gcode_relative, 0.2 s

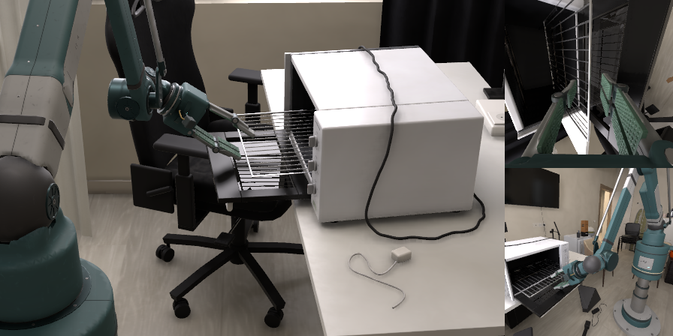R 883 -346 845, 11 -80 -59, -8 59 -80, 56. Camera -1118 -376 1854, 88 0 -48, -1 -100 -1

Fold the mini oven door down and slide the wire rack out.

G91 G1 X0.0 Y0.1 Z0.0 A0.0 B0.0 C0.0 S60.3
